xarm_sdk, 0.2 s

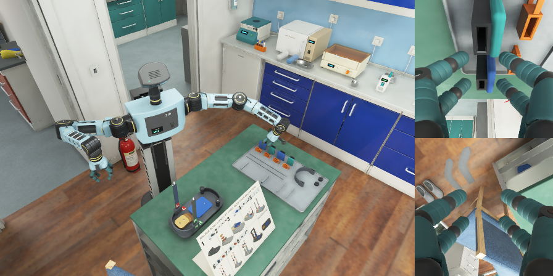R 253 -400 234, 0 0 -100, 26 97 0, 37, tips 19 -27 132, 19 27 131, -19 27 131, -19 -27 131. L 364 621 64, -35 -10 -93, 27 -96 0, 32, tips 19 24 131, 19 -24 131, -19 -24 131, -19 24 131. Base. Camera 1307 -394 1314, -64 37 -67, 51 86 -1
right.set_servo_cartesian([252.9, -399.8, 233.9, 180.0, 0.1, 165.1])
right.set_gripper_position(282)
right.move_thumb(18.6, -26.6, 131.5)
right.move_index(18.6, 26.6, 130.9)
right.move_middle(-18.6, 26.7, 131.2)
right.move_ring(-18.6, -26.8, 131.3)
left.set_servo_cartesian([364.1, 620.5, 64.1, 179.7, 21.3, 15.5])
left.set_gripper_position(243)
left.move_thumb(18.6, 23.9, 130.8)
left.move_index(18.6, -24.2, 131.0)
left.move_middle(-18.6, -23.9, 131.0)
left.move_ring(-18.6, 24.0, 130.8)
base.move(0.0, 0.0, 0.0)

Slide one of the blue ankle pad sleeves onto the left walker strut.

right.set_servo_cartesian([252.6, -399.7, 234.0, 179.9, 0.1, 165.1])
right.set_gripper_position(283)
right.move_index(18.6, 26.7, 130.8)
right.move_middle(-18.6, 26.8, 131.2)
right.move_ring(-18.6, -26.8, 131.2)
left.set_servo_cartesian([363.8, 620.8, 50.2, 180.0, 20.9, 15.6])
left.move_thumb(18.6, 24.6, 130.8)
left.move_index(18.6, -24.1, 130.9)
left.move_middle(-18.6, -23.7, 131.0)
left.move_ring(-18.6, 24.1, 130.8)
base.move(0.0, -0.1, 0.0)
